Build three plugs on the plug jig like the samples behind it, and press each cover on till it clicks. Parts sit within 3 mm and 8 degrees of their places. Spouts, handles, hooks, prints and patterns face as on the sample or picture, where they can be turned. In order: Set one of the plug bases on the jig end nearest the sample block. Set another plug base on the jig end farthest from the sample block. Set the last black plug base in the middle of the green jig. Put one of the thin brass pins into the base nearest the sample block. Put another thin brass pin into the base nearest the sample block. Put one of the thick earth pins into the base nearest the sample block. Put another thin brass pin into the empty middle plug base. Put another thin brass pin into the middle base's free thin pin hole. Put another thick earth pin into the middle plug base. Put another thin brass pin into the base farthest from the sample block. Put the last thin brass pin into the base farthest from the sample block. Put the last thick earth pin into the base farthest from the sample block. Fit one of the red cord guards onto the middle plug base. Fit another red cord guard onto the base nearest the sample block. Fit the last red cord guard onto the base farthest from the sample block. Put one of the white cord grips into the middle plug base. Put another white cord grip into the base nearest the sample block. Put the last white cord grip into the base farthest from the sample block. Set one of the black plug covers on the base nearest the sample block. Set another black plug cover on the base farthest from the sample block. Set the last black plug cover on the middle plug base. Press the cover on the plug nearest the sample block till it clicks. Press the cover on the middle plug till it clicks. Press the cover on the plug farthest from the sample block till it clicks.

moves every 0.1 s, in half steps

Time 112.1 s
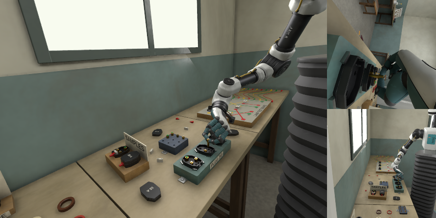C518 R534575379423556470530490405000t517535606i520556608m506545563r490543556l478542552e632517440

Rm500500502r500499502l501499502
Rm500500503r500499503
R500500497l501499502
R500502497
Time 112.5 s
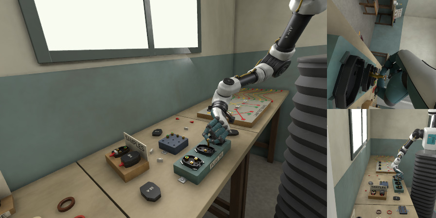C518 R534575379423557470530490405001t518535606i519556608m506544566r490542559l479541554e632517440

R500504497m500499502r500500501
R500506497
R500510497
R500512497
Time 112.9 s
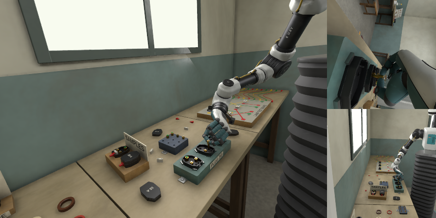C518 R535577379423557470530490405000t518535606i519556608m506543568r490542560l479540554e632518439

R500512497
R500510497
R500506497
hold
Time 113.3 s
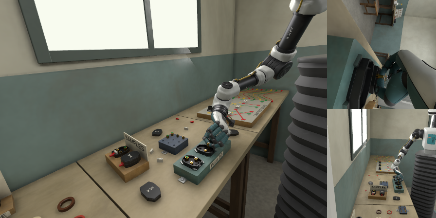C518 R535579379423557470530490405000t518535606i519556608m506543568r490542560l479540554e632519438

R499500499
hold
hold
Rl500500501
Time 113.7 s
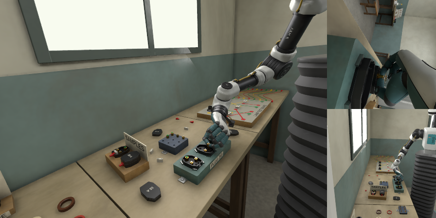C518 R535580379423557470530490405000t518535606i519556608m506543568r490542560l479540554e631519438

Rt500501500i500499500
R500500497t500499500i500501500l500500499
R500498497t500498500i500502500l500500499
R500494497t500496500i500504500
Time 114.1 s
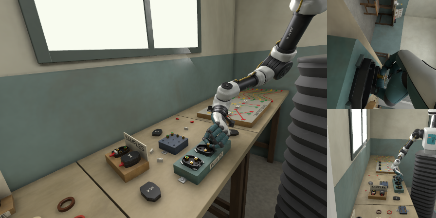C518 R535580379423557470530490405003t518533606i519558608m506543568r490542560l478540554e631519437

R500476497t500495500i499507500m500500502r500499502l500500502
R500462497t500498500i499505500m500500504r500498503l501499504
R500468497m500500504r500498503
Rm500500503r500500502l501499503
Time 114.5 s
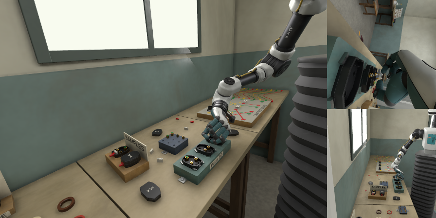C518 R535575379423557470530490405009t518530606i518563608m506543572r490540563l479539558e632516441

Rm500500502r500500502l500500502
Rr500500502
Rm500500501r500500502l500500501
hold
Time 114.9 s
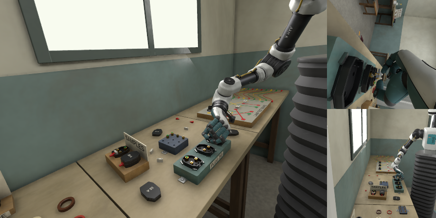C518 R535575379423557470530490405008t518530606i518564608m506543574r490540566l479539559e632516441

hold
hold
hold
hold
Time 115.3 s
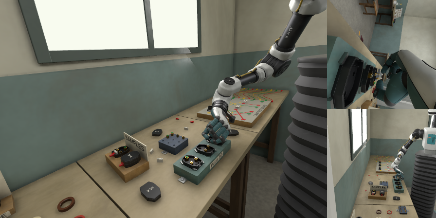C518 R535575379423557470530490405008t518530606i518564608m506543574r490540566l479539560e632516441

Ri499501501
Rt500495507i498507509
Rt500482516i497522516
Rt499469517i498534514
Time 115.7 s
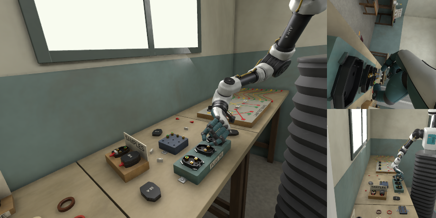C518 R535575379423557470530490405029t518518619i515581623m506543574r490540566l479539560e632516441

Rt500468509i500528506
Rt498477500i501517498
Rt497488498
Rt498495499
